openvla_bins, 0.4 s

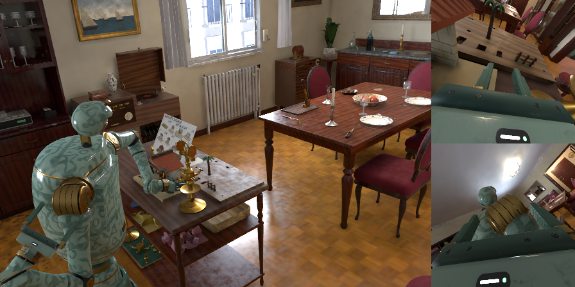R -503 229 1159, 41 -78 47, 88 48 3, 110. L -174 230 2072, 81 -1 59, 58 14 -80, 42. Base. Camera 1814, -7 -92 -38

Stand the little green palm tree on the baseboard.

128 128 128 128 128 128 255 177 111 184 130 88 134 96 128 128 128
